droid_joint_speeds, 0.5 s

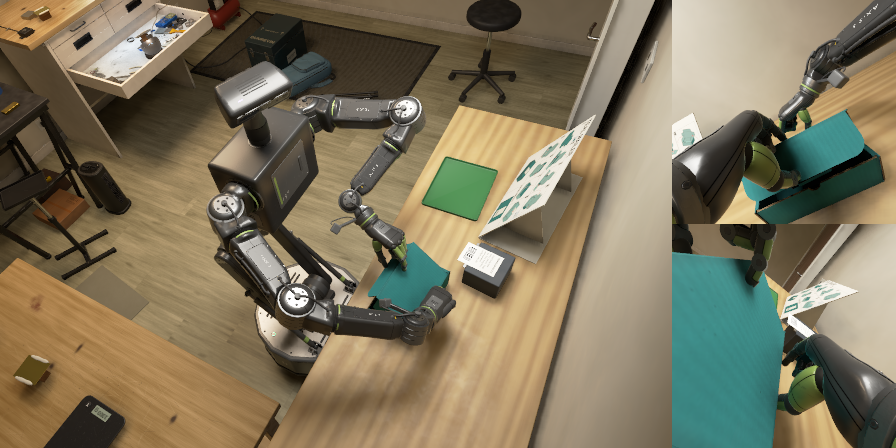R joints 80 28 -99 53 -31 53 97, 596 -88 918, 3 30 -95, 15 94 30, 30, tips 15 16 125, 15 77 126, 6 43 74, -10 41 66, -21 39 60. L joints 101 11 -116 122 22 -80 128, 456 -64 1004, 40 -26 -88, -90 8 -43, 33, tips 15 -13 125, 15 -78 125, 6 -44 74, -10 -40 66, -21 -39 60. Torso joints 448. Base. Camera 751 -705 2138, -36 49 -79, 87 47 -11

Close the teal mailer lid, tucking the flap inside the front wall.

[0.00, 0.00, 0.00, 0.00, 0.00, 0.00, 0.00, 0.69, 0.000, 0.000, 0.000, 0.000, 0.000, 0.000, 0.000, 0.000, 0.000, 0.000, 0.000, 0.000, 0.000, 0.000, 0.000, -0.12, 0.04, 0.04, -0.24, 0.08, 0.25, -0.15, 0.77, -0.001, -0.004, -0.002, 0.000, 0.000, 0.000, 0.000, 0.000, 0.000, 0.000, 0.000, 0.000, 0.000, 0.000, 0.000, -0.001, 0.000, 0.000, 0.000]
